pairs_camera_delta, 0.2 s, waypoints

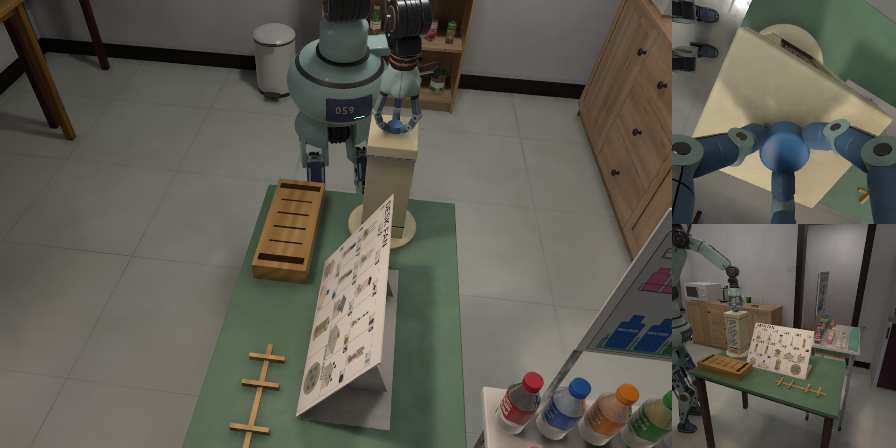R 139 -235 1204, -2 70 71, -14 71 -70, 29, tips 0 -22 146, 19 12 146, -21 11 146. Base. Camera 1041, 3 -70 -72

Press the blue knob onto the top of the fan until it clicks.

position x=+0 y=+1 z=+0 rotation rx=-0.2 ry=-0.1 rz=-0.2 grip=-15 thumb thumb_x=-1 thumb_y=+20 thumb_z=-10 index index_x=-24 index_y=-13 index_z=-14 middle middle_x=+26 middle_y=-16 middle_z=-16 | base forward=+0 left=+0 turn_left=+0.0
